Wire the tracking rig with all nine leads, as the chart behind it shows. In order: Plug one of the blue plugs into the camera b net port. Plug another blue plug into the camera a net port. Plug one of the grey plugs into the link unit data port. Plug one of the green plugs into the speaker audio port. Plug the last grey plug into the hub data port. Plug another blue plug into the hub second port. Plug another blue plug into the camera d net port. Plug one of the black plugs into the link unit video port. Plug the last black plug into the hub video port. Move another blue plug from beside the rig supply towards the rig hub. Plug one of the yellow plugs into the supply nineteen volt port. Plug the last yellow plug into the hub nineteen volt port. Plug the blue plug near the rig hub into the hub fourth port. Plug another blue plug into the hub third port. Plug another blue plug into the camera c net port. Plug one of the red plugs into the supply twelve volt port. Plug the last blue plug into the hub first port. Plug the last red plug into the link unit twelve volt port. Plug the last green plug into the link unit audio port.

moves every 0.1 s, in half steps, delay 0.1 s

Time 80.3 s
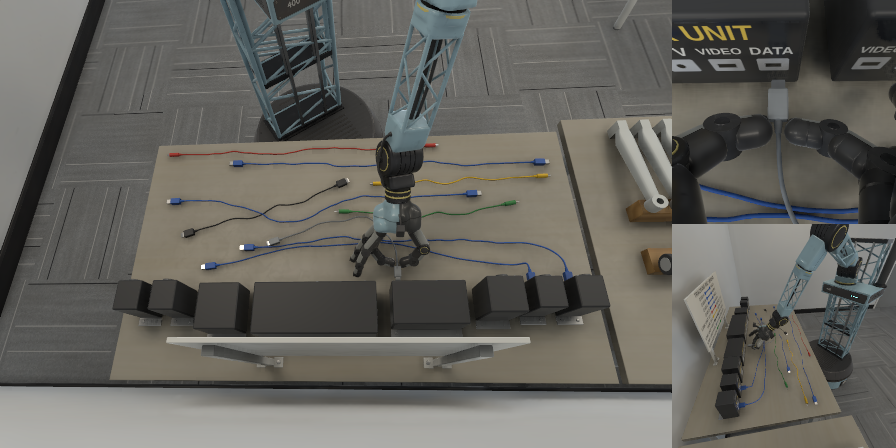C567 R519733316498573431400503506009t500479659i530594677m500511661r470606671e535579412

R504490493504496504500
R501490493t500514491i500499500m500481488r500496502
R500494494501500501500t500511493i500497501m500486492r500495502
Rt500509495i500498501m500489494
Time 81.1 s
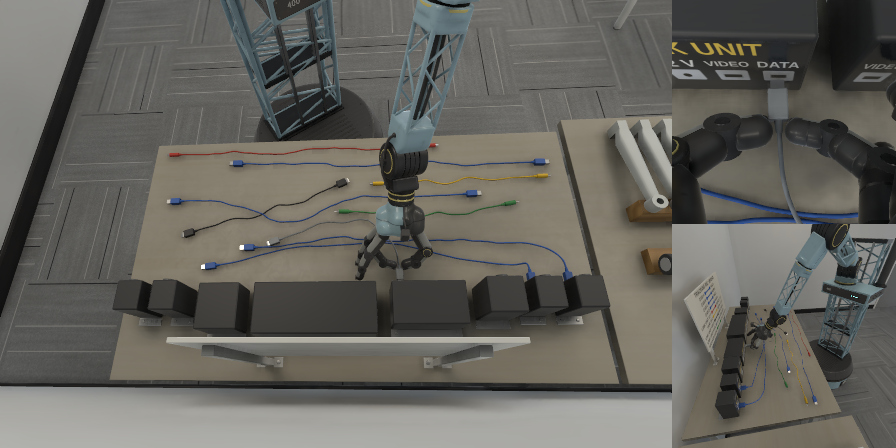C567 R520731314497575434400500504009t500479659i530592677m500511661r470595676e535578413

R499502499502502504500
R497502497502504507500
R501500496t500509494i500502500m500488492
R501500496501502501500t500508495m500489493
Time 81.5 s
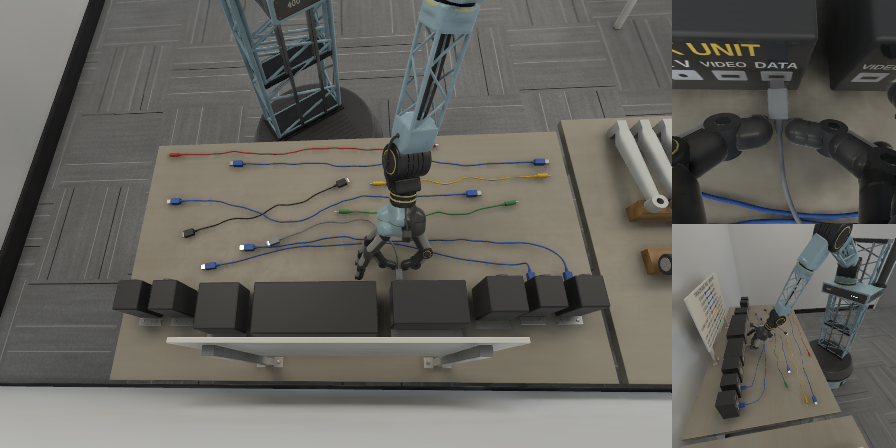C567 R520732314494575434400497506009t500479659i530593676m500511661r470594676e538579415

R498500493
R500500494500502500500
R501500496
Rt500509495m500487492
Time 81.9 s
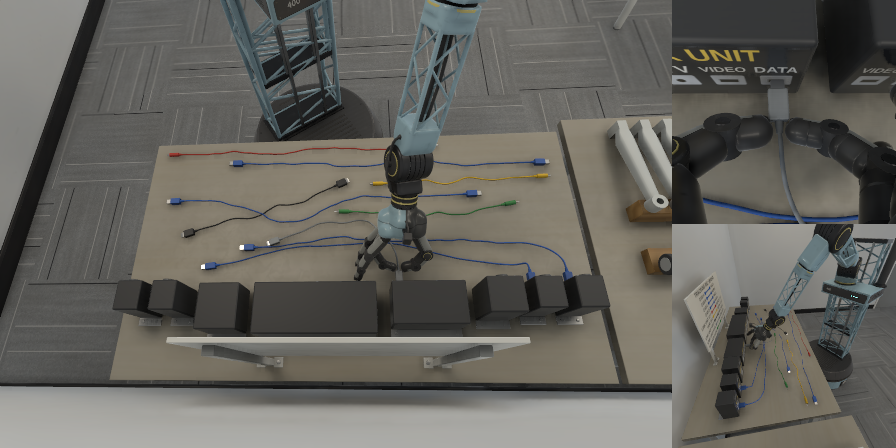C567 R520732313493575435400497507009t500479658i530595676m500511661r470594676e538580415

R498500496
Rt500510494m500485490r500501500
Rt500512493m500482489
Rt500513492m500480487
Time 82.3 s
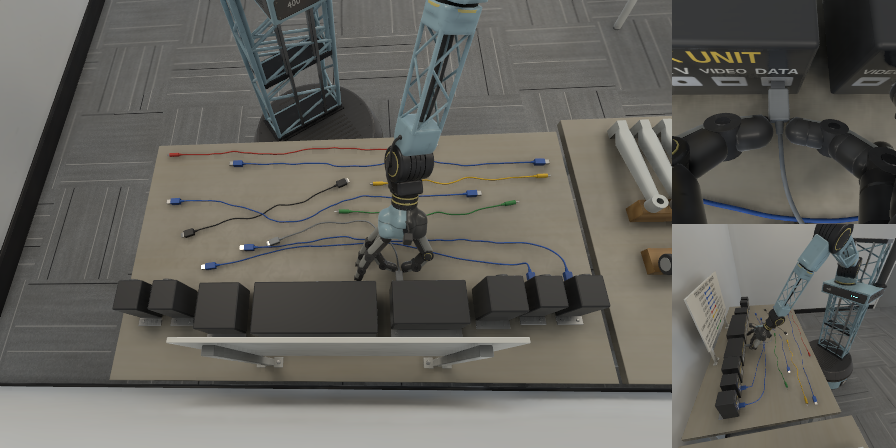C567 R520732313493575435400497507009t500479658i530595676m500511661r470595676e538580415

Rt500515491m500477484
R500500500t500516491m500476483
R500500503r500499500
R500500500t500515491i500499500m500477484
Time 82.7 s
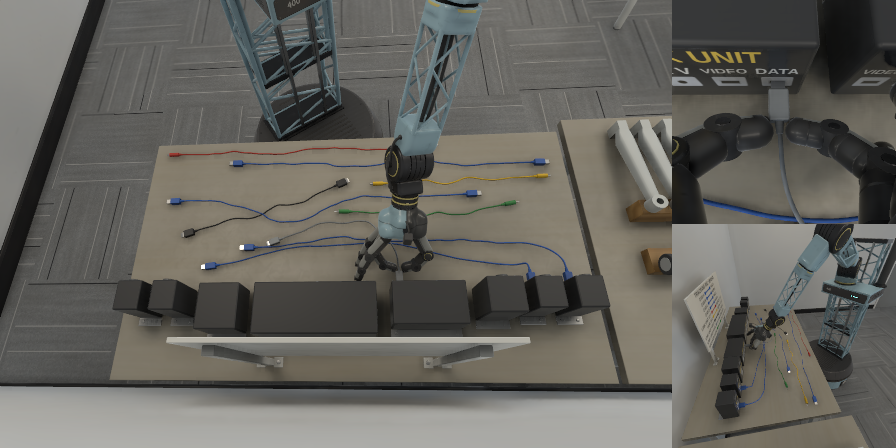C567 R520732313493575435400497507009t500479658i530595676m500511661r470595676e539580415

Rt500511493i500497501m500482488r500497501
R500500494t500508496i500496501m500487493r500497501
R500500492t500509495i500499500m500486491r500499500
Rt500511494i500501500m500483490r500501500
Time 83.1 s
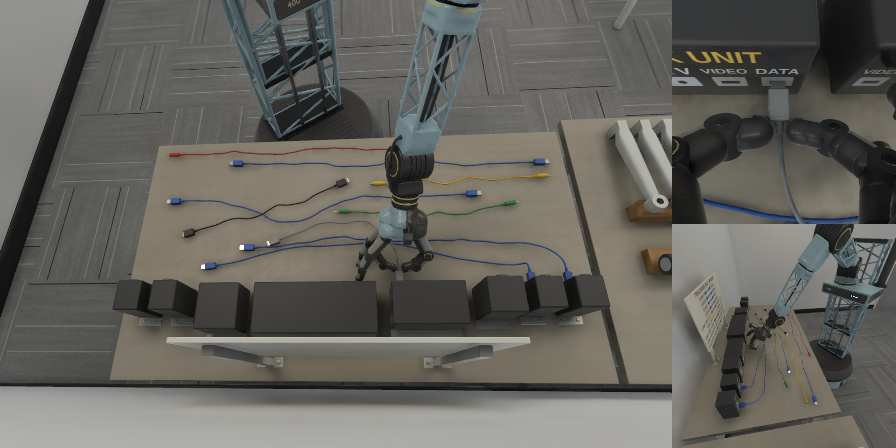C567 R520732313493575435400497507009t500479658i530592677m500511661r470592677e539580415

Rt500512493m500481488r500502499
Rt500514492i500502499m500479486
Rt500515491m500476484
R498500496499502501500t500516491m500475483
R500500497500506506500r500501500
R501500499501508511500
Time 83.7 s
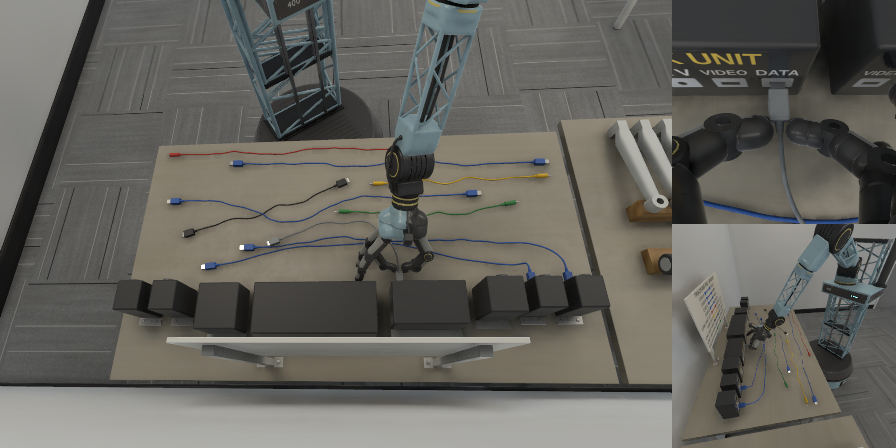C567 R520732312493575435400497507009t500479658i530594676m500512662r470594676e539581416

R501500499502504510500
R501498496502496504500
R498498490500498500500t500514492m500477484r500499500
R501500487t500515491m500475482
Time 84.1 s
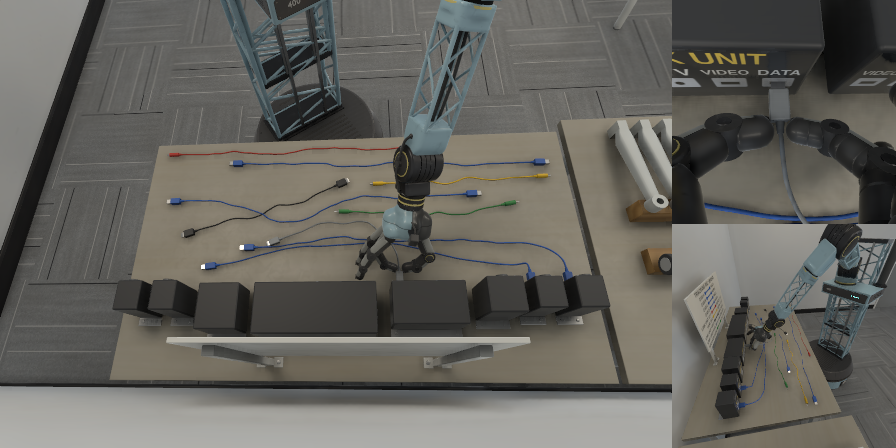C567 R521731313487576436401491509009t500480658i530594676m500512662r470595676e545584420

R502500486499506501500m500474481
R498500485499508501500
R498502485499508499500r500501500
R496502483499508499500
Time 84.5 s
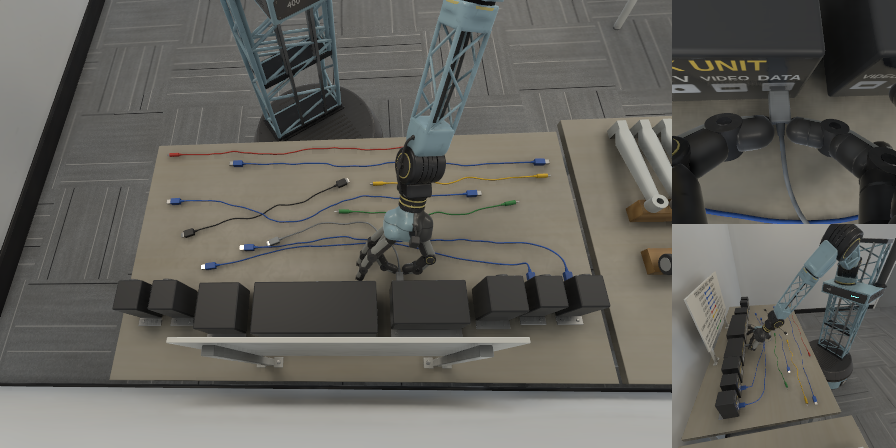C567 R521731311485575436401491512009t500480658i530594676m500512662r470594676e548586422

R496502480500508500500
R497502479
R497502489
R496500502500498500500
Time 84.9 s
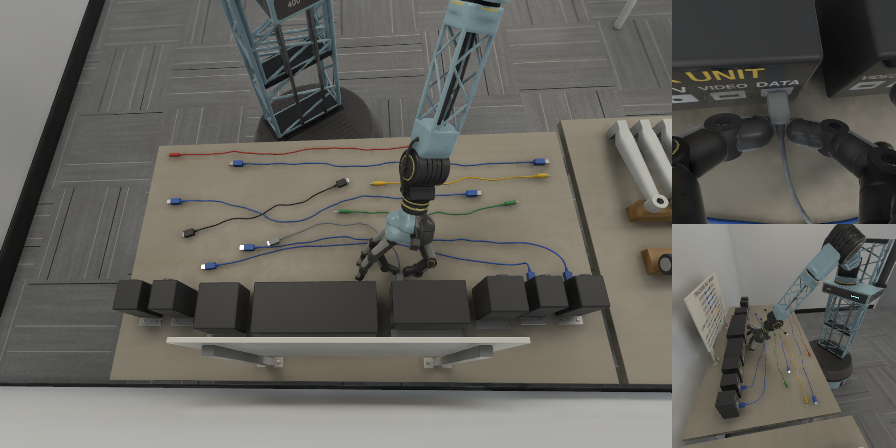C567 R521732310483575437402491516009t500479658i530594676m500512661r470595676e550589423

R496500504
hold
R497500503500500500500
hold
hold
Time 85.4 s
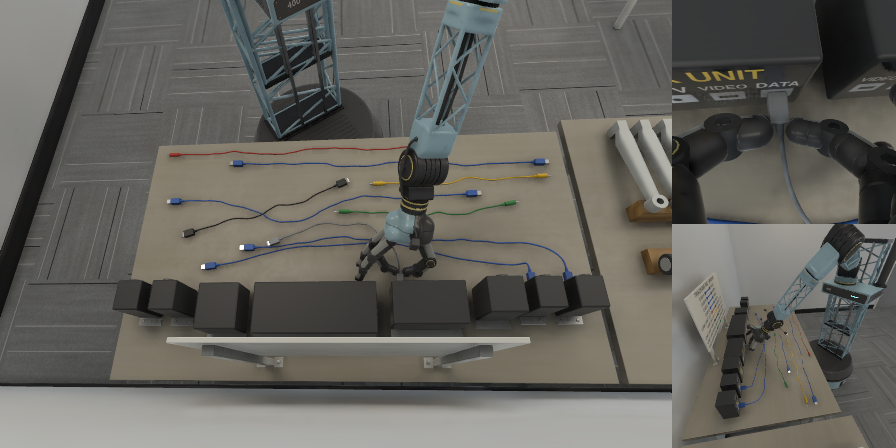C567 R521731310484575436402491515009t500479658i530594676m500511662r470595676e549588423

Rt500513493m500480486
Rt500505497m500492495
Rt500499500m500500501
Rm500501500
Rt500499500
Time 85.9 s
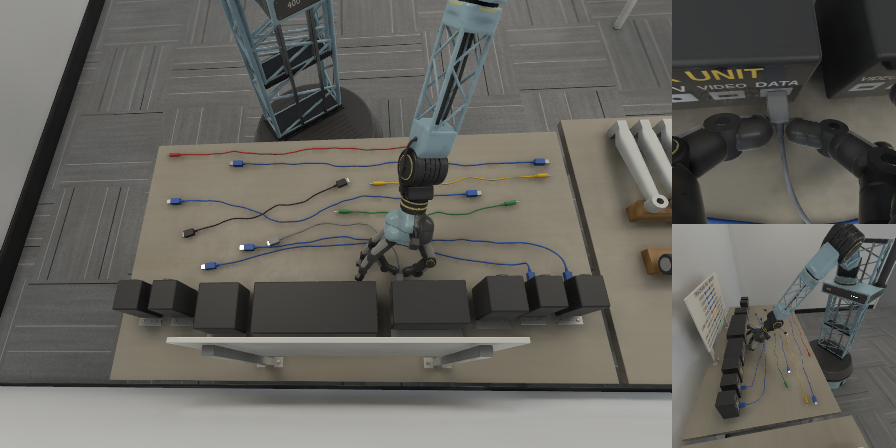C567 R521731311484575436402491515009t500479658i530594676m500511662r470595676e549588423

R497500500t500498500m500502500
Rt500497500i500502499m500504500r500502499
Rt500494500i500510495m500508499r500510495
Ri500520489m500508499r500517491
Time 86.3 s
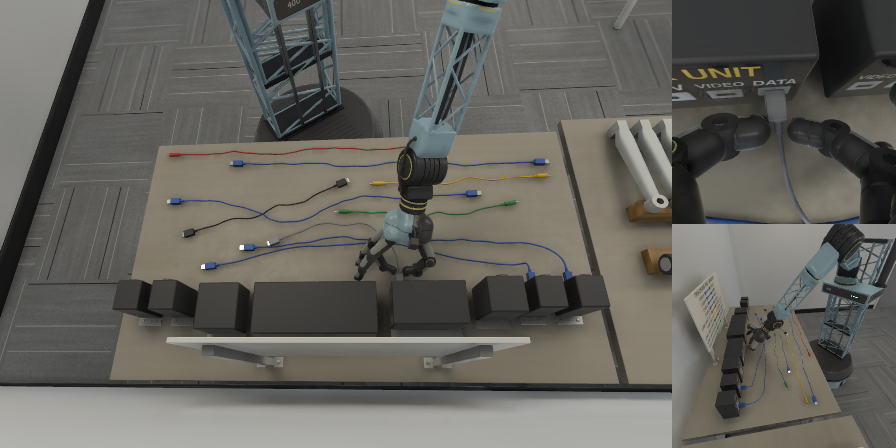C567 R520732311483575436402491515013t500477658i530594676m500513662r470595676e549587423

Rt500498500r500517490
Rt500501499i500515490m500502499r500516489
Rt500503500i500512491r500513490
R501500501t500504500i500510492r500510492
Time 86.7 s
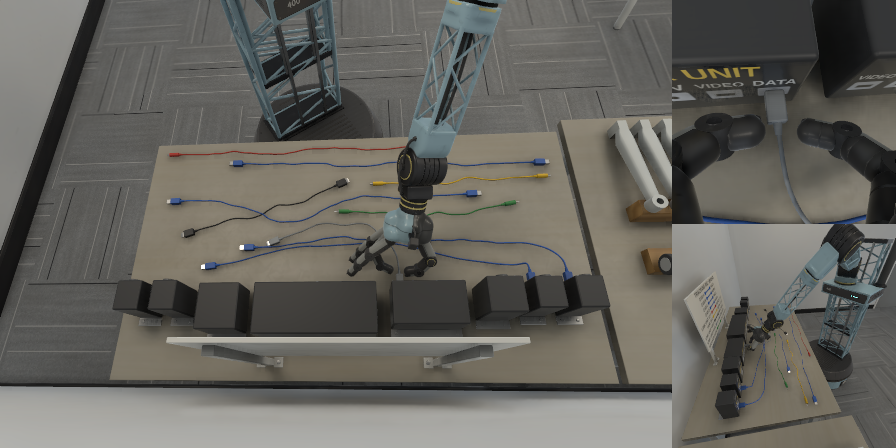C567 R520732311483575436402491515024t500473658i530614665m500521661r470613666e549587423

R501492514r500506495
R500480530500502500500i500503497r500504497
R497466543500512500500i500502499
R496458550500524500500
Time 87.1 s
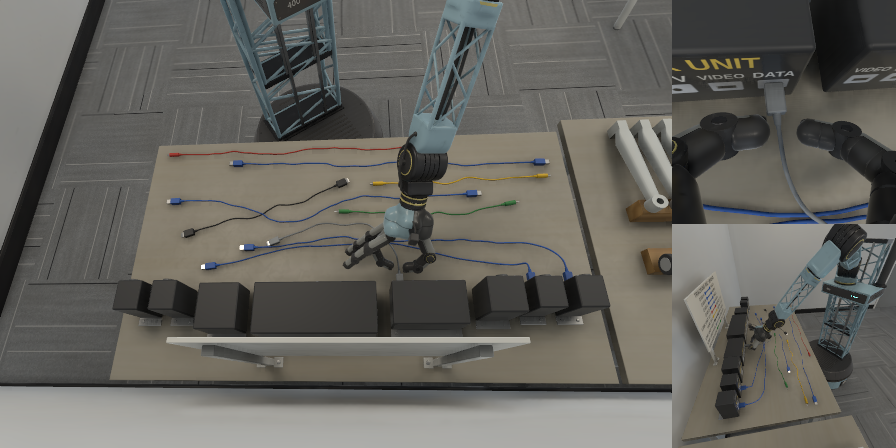C567 R520729315483575436402491517020t500477658i530623658m500520660r470624657e552584428

R492460549500534503500
R483464544500540503500
R478470540499546501500t500503500m500498500e578576599
R474474538499550501500t500502499m500497499r500499501
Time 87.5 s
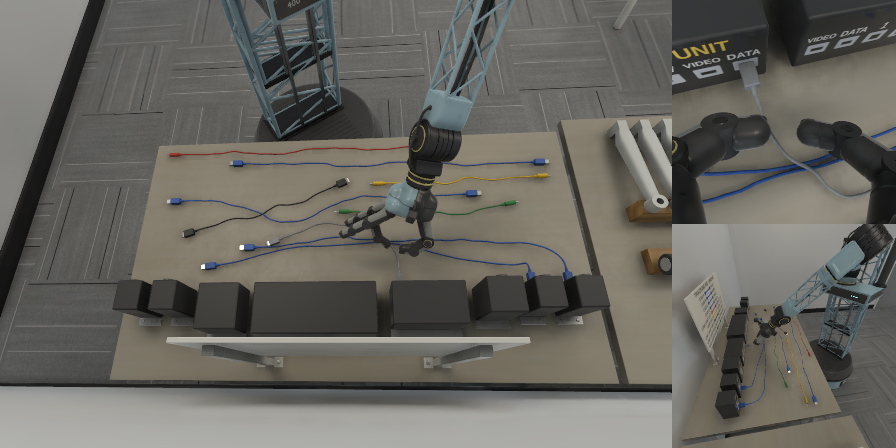C567 R518721324470575442408491537020t500477658i530625657m500520660r470625657e563588444

R473482540499552504500t500501500m500499500r500499500
R475492540499552504500t500501499m500498499
R475502540500552503500t500503499i500498502m500494498r500497502
R471512539500552503500t500499500i500500499m500500501r500502499
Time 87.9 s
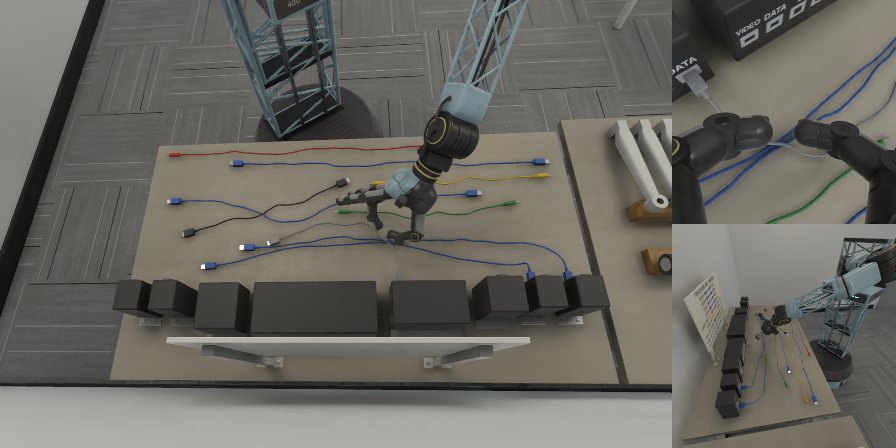C567 R511717335448575459431492572016t500479658i530624657m500518659r470623658e576611460

R468516539500552503500t500500501m500501501
R470518540500552503500
R467520540501552501500i500503497
R466524542501552501500i500503497
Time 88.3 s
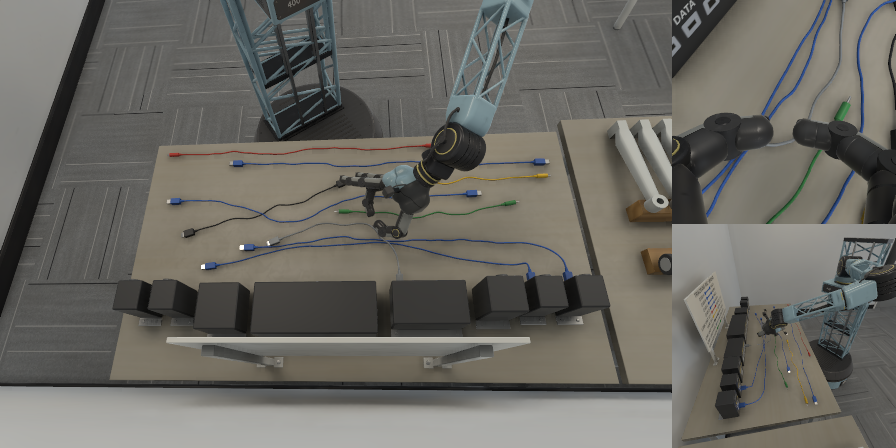C567 R505720343437574478459492591015t500479658i530620661m500517660r470625657e577622460

R466526542501550501500i500503497
R467528540501546501500
R474528536501538501500i500503497e493630505
R482524527501526501500i500506494e492616509
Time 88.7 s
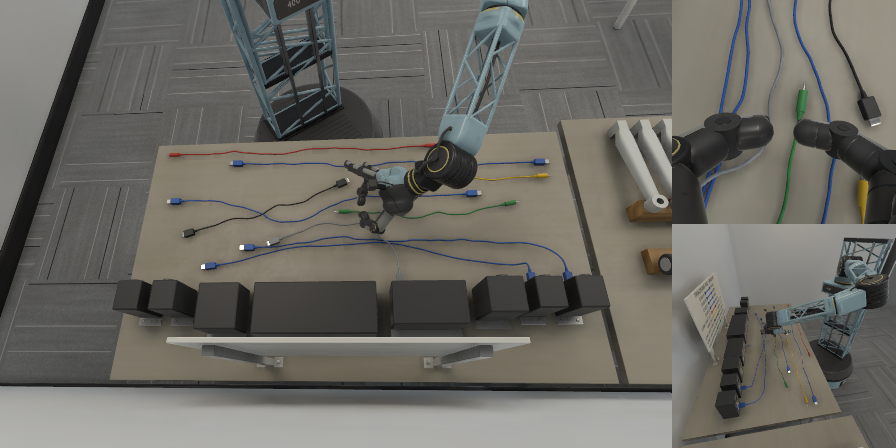C567 R498725352433574503494491599015t500479658i530618662m500518660r470625657e575632454

R488516516503514500500e492566503
R492508506501506499500e494526495
hold
hold
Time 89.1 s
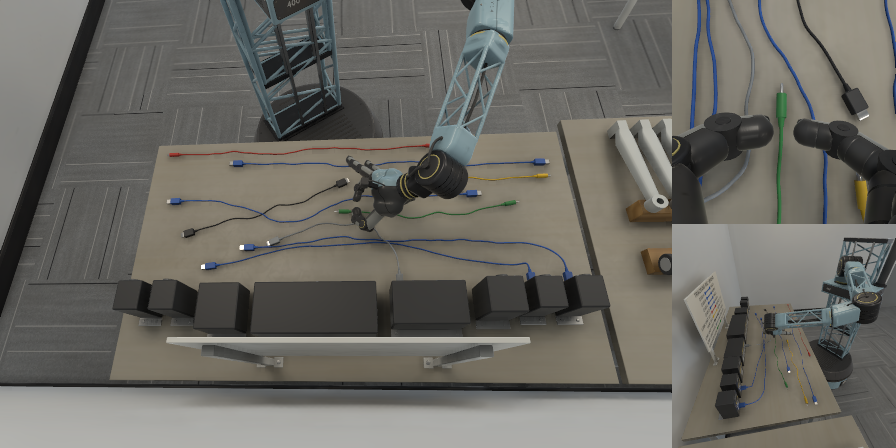C567 R495729356434574512507491599015t500479658i530619662m500518660r470625657e573649456

hold
R495508503
R489516503
R482528505500498500500
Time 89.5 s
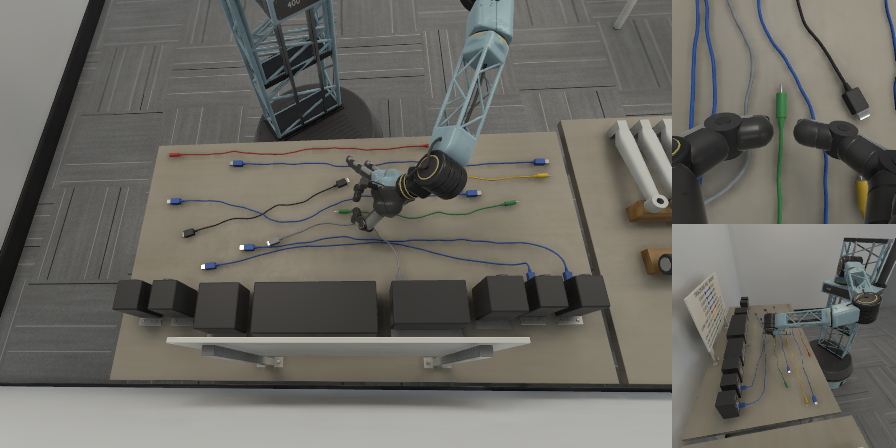C567 R495730357434574512507491599015t500479658i530619662m500518660r470625657e573649456

R476536506500496500500
R479538505500496500500
R489534503
R496526502e496518499
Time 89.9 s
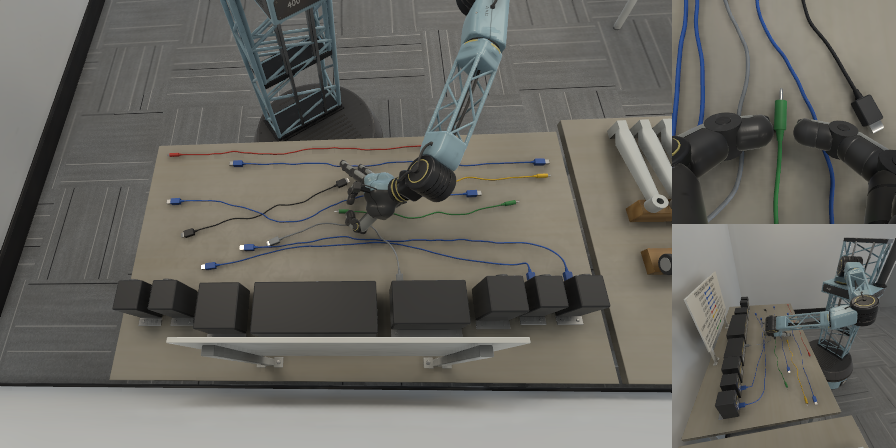C567 R490737358433574510505490599015t500479658i530619662m500518660r470625657e573653455

R497516500e497514500
Rr500501499e499506499
hold
R500504500500500500500
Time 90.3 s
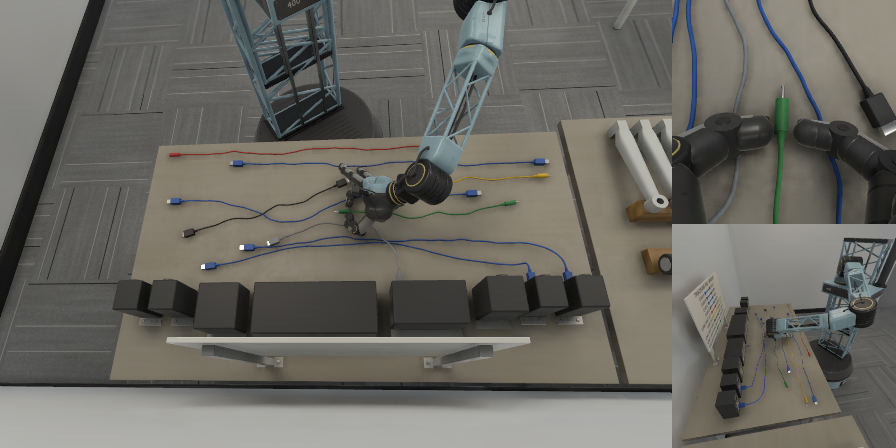C567 R490740358434574511505490599015t500480658i530619662m500518660r470626656e572655455

Rt500504500m500497500r500499501
Rt500505500m500495500
hold
Rt500504500m500495500
Rt500504500m500495500
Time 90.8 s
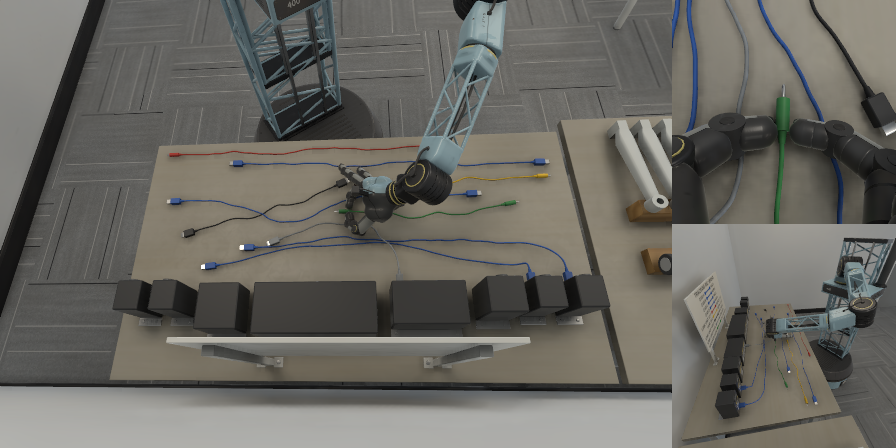C567 R490741358434574510505490599007t500483658i530619662m500513660r470626655e572655455

Rm500495500
Rt500502498i500505496m500495497r500497503
Rt500504498i500503497m500493496r500496504
R499502501i500501499m500492496r500494505
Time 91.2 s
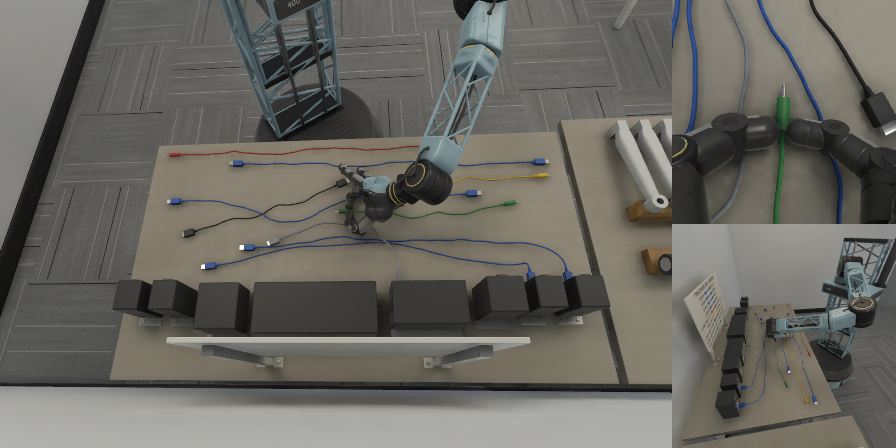C567 R490740358434574511505490599004t500484658i530619662m500512661r470626656e572655455

Rt500505498i500499501m500492496r500494505
Rt500506497m500491495r500494506
Ri500501499r500493506
Ri500499500m500490494
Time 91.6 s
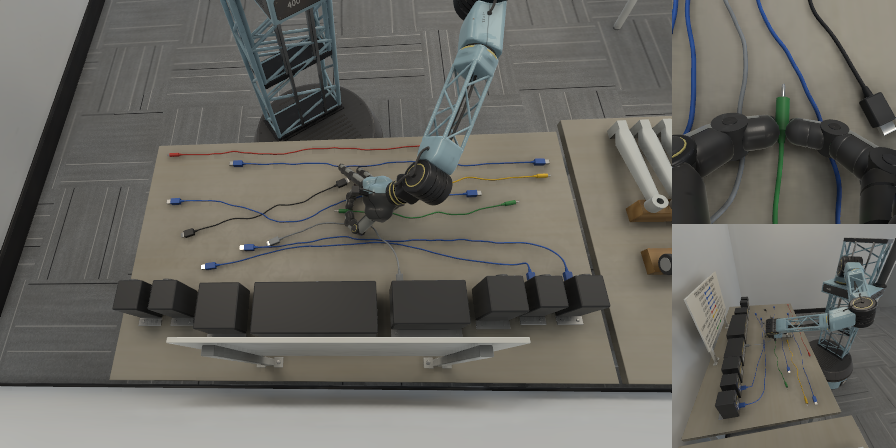C567 R490740358434574511505489599004t500484658i530618663m500511661r470624657e572655455

Rt500507496i500499501m500489494
Ri500496503m500488493r500494505
Rt500508496i500494504
Rt500509495i500497502m500487492
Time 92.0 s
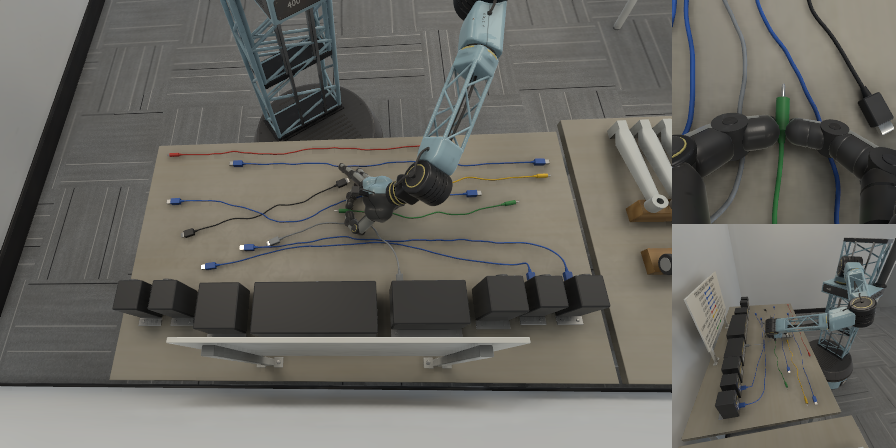C567 R490740358434574512505488599004t500484658i530617663m500511661r470621660e572654454

R499498499i500497502m500486492r500494505
R501492499i500496503m500485491
R505484497
R511478497t500510494i500496502m500484490r500497503
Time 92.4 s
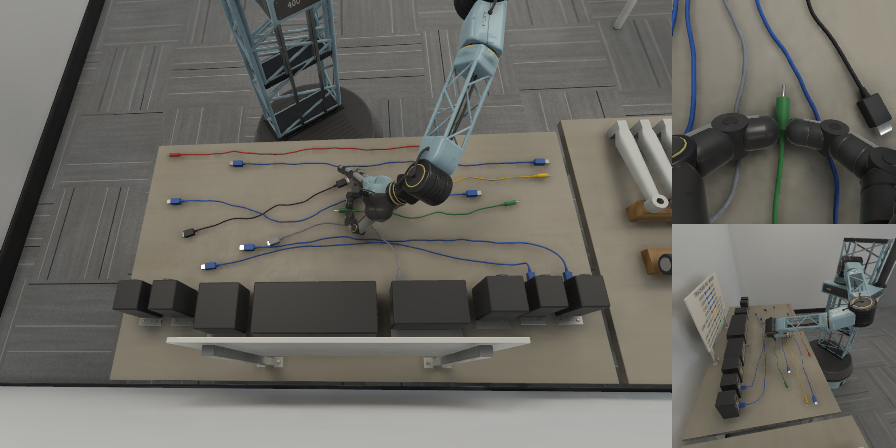C567 R490739358434574512505488599004t500484658i530612667m500511661r470617663e572654454

R517476496t500511494i500498501m500483490r500498501
R521478495t500510494i500496502m500485491r500497502
R518484495t500508496i500492504m500488493r500494504
R510492498i500492505r500492505
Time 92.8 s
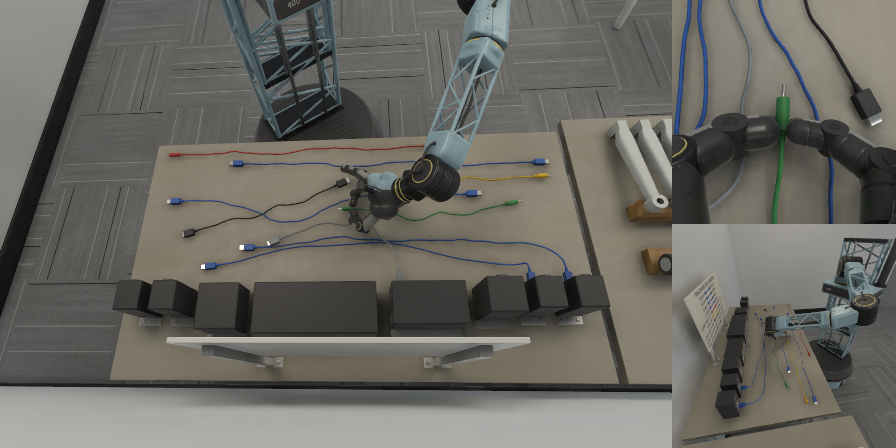C567 R493735357434574511505490599004t500484658i530607670m500512661r470613667e573651456

Ri500492504
Ri500494503r500494503
Ri500496501r500494503
R498496496500496500500i500497501r500494503
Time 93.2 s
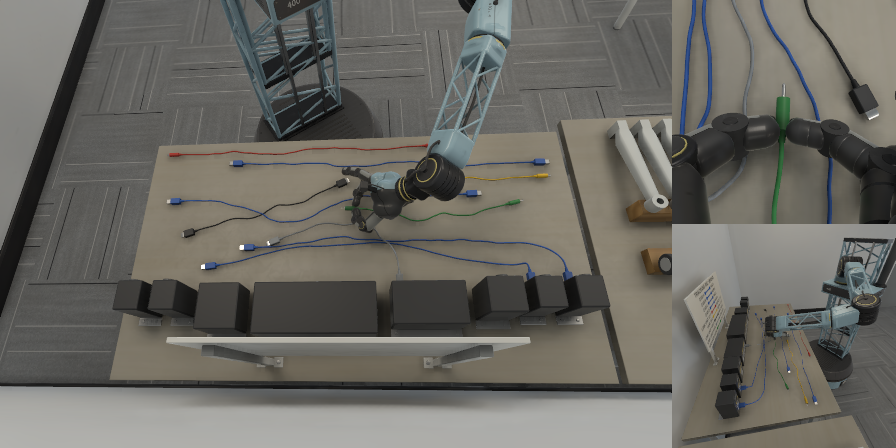C567 R495734357433574511505490599004t500484659i530597675m500512661r470605672e573651456

R499490489500488500500r500494503
R502480480500478500500e507494517
R502472470500464500500r500496502e511488526
R499468465500454500500t500508495m500486492r500497501e515478532
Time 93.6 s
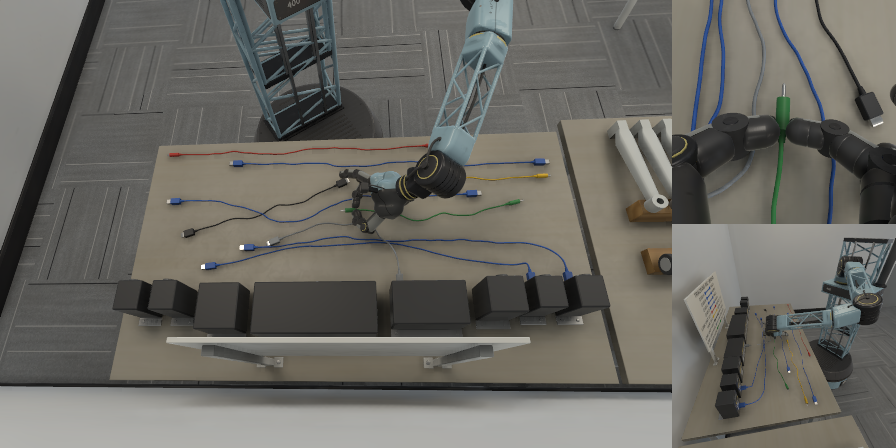C567 R495731354433574505496490599004t500484659i530595676m500512661r470598675e574650458

R501468466500448500500t500510494m500484490e516470536
R505470467500446500500t500511493m500482489e516460536
R511476470500444500500t500513492m500480487e515452532
R518482473500444500500t500514491m500477485
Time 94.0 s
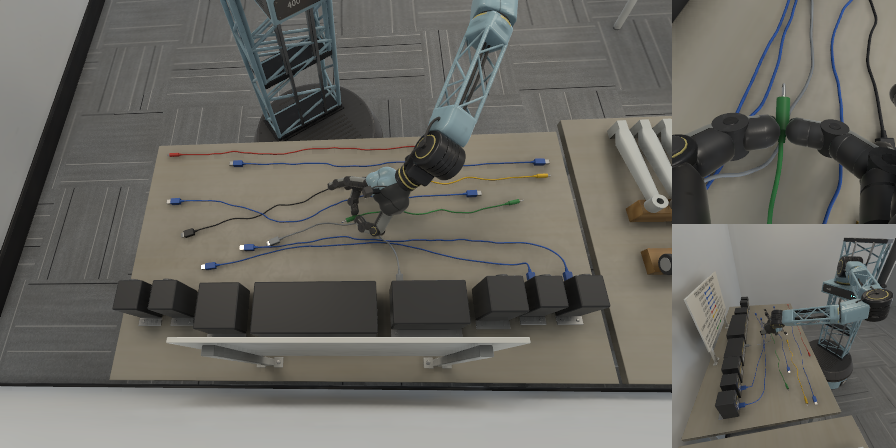C567 R495725346436574481460489591004t500484659i530595676m500512661r470595676e577643464

R527488479500446500500t500516490m500475483
R532492483500450500500
R529494486500456500500
R526496489500460500500e491406484
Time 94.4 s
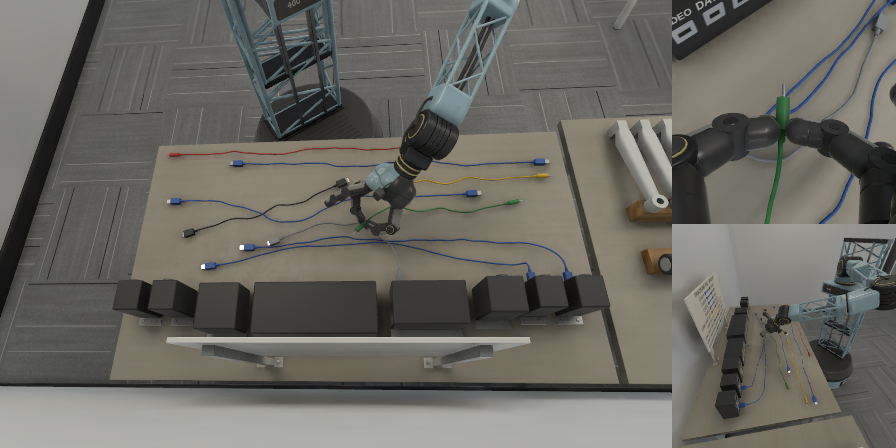C567 R502722340450575456425488565004t500485659i530595676m500512661r470595676e579622467

R525496490500466500500e484410475
R521496492500474500500e481422473
R515498492499480499500e480434471
R517498493499482499500e480440474
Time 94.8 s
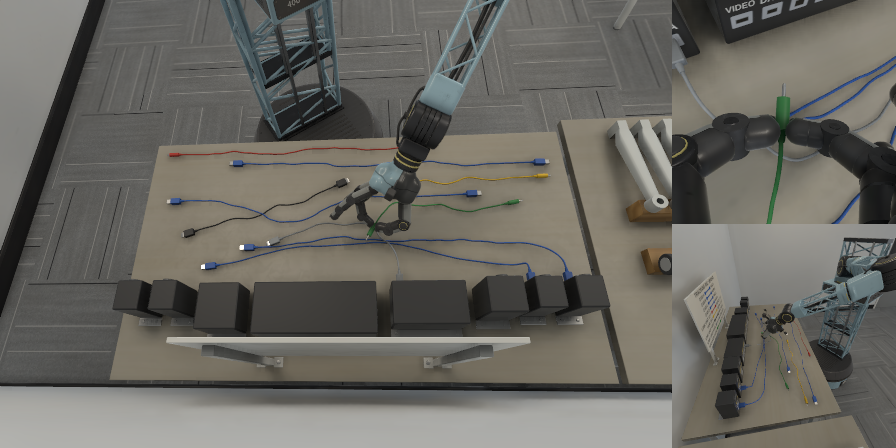C567 R507721337460575446413488547004t500485659i530595676m500512661r470595676e576609464

R515498495500482500500e489468488
R517498493501480501500e505508510
R526496486501472501500t500514490m500477484r500499500e520552531
R540494479501464499500t500513491i500499501m500479486e527582542
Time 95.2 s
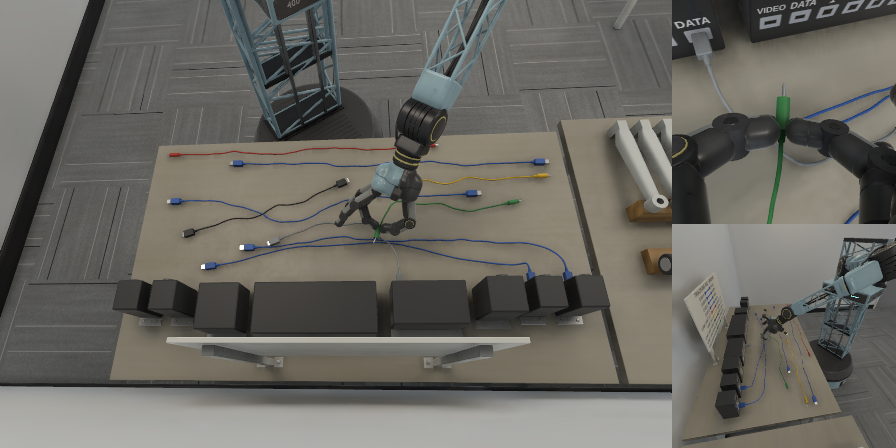C567 R511721335470574440406487532004t500485659i530595676m500512661r470595676e576606463

R560494481499470499500t500511493i500498501m500483489r500498501e518554534
R583498488499484499500t500512492i500499500m500481487r500500501e507498525
R588502495500496500500t500511493i500499500m500482489e498466511
R578504497t500508495i500499500m500487492r500499501e491454498
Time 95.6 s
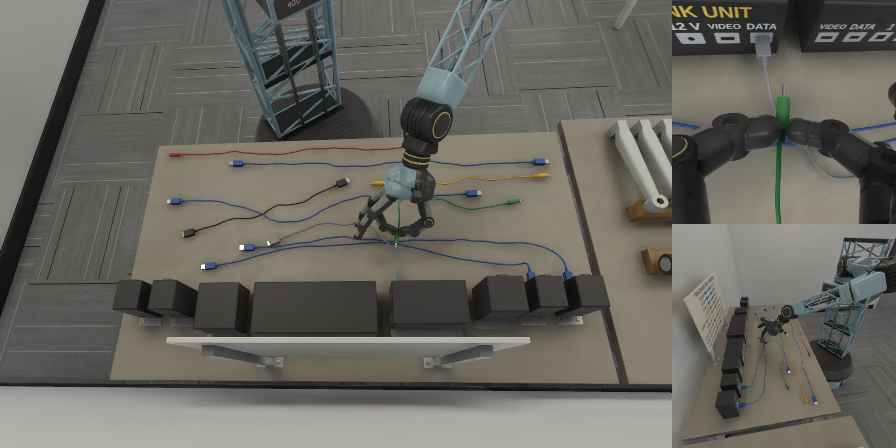C567 R523720332481574436402488516004t500485659i530593677m500512661r470593677e578610468

R571502496i500500501r500499500e487448488
R569500495i500501500r500500499e493470496
R571502496e513526530
R571502496e524566548
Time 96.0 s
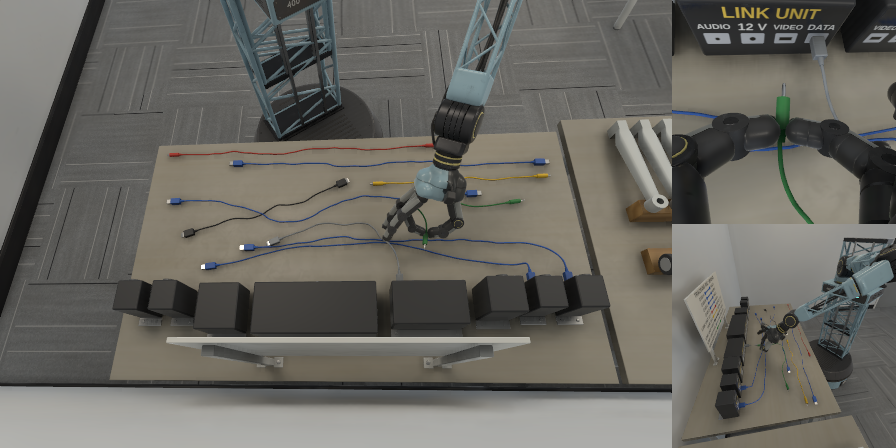C567 R542720331480575436402488516004t500485659i530593677m500512661r470593677e577605470

R573504496m500486492r500501500e523576550
R586506485m500487492e516582536
R599510473m500486492e511592523
R601516459499498499500t500510494m500484490e504588498
